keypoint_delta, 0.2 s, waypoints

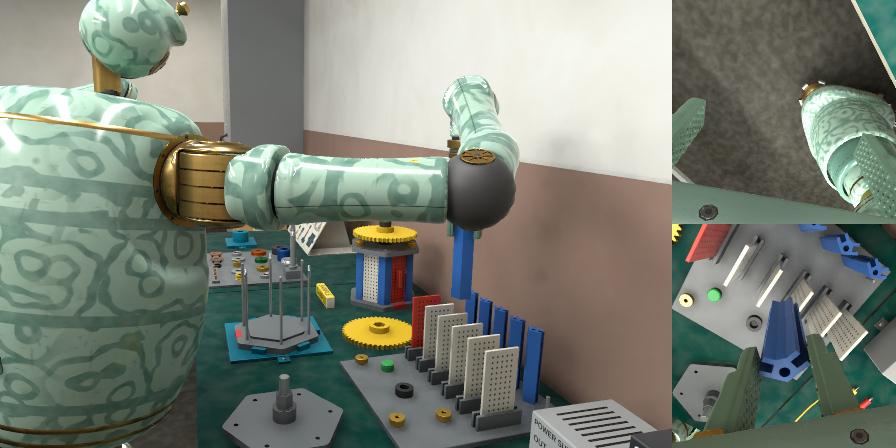R 221 188 884, 1 100 -1, 91 -1 -42, 34. L -514 164 1279, -1 100 0, 83 1 -55, 110. Base. Camera 487, 0 20 98, 100 -1 0

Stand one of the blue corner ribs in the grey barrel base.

R445493538498500483498502520 L500500500499500500499500500 B500500500
